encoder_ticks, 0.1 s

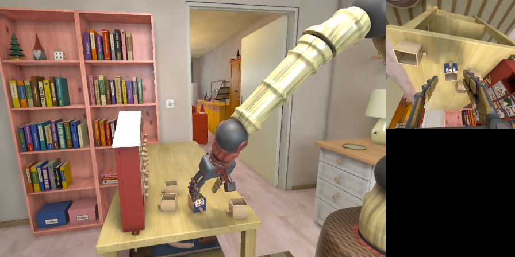R joints 14 -8 41 104 -55 39 106, 493 -262 101, 12 -56 -82, 98 21 0, 70. Torso joints 62. Base. Camera 650 369 448, -19 -96 -19, -98 20 -2
2207,1961,2517,3227,1427,2497,3258,70,62,0,0,2048

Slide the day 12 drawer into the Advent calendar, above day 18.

2213,1970,2531,3219,1411,2485,3273,70,62,0,0,2048
